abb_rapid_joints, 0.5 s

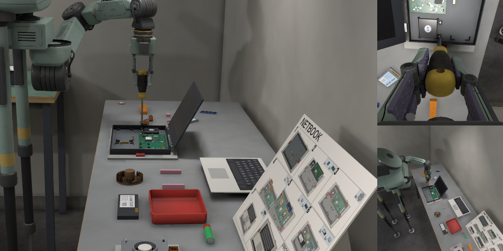R joints -85 112 59 129 -126 -98 34, 523 58 191, 0 0 -100, -100 -5 0, 31. Torso joints 598. Base. Camera 486 -1881 592, 10 96 -28, 99 -9 4
MoveAbsJ [-84.8,111.8,59.3,129.0,-126.3,-97.6,34.1], vmax, fine, tool0;
g_MoveTo 30.8;
Set_torso [598.5];
Set_base [0.0,0.0,0.0];

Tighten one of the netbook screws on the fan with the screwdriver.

MoveAbsJ [-84.6,112.3,59.2,129.0,-126.7,-97.4,-26.6], vmax, fine, tool0;
g_MoveTo 21.3;
Set_torso [597.2];
Set_base [0.1,0.1,0.0];
